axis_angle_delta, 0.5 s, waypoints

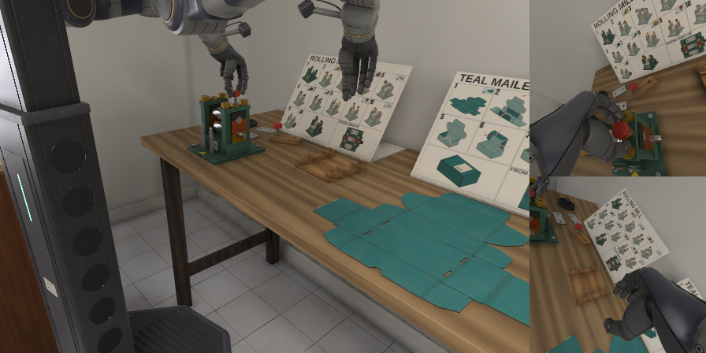R 375 -375 246, 0 0 -100, 94 35 0, 44, tips 15 17 124, 22 76 126, 4 76 126, -13 76 121, -27 78 109. L 409 -17 199, 0 -1 -100, -99 -16 0, 37, tips 15 -21 124, 24 -73 126, 7 -73 125, -10 -40 66, -21 -40 59. Base. Camera -405 -717 411, 74 54 -41, 59 -81 0

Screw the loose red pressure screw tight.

right position: 0.0 0.1 0.1; thumb: 0.0 0.0 0.0; index: 0.0 0.1 0.0; middle: 0.0 0.0 0.0; little: 0.0 0.0 0.0
left position: 0.0 0.1 -0.1; rotation: 0.34 0.04 0.94 1.6; gripper: 2.9; thumb: 0.0 -0.4 0.0; index: 0.0 0.6 -0.1; middle: 0.0 0.4 0.0; ring: 0.0 0.0 0.0; little: 0.0 0.0 0.0
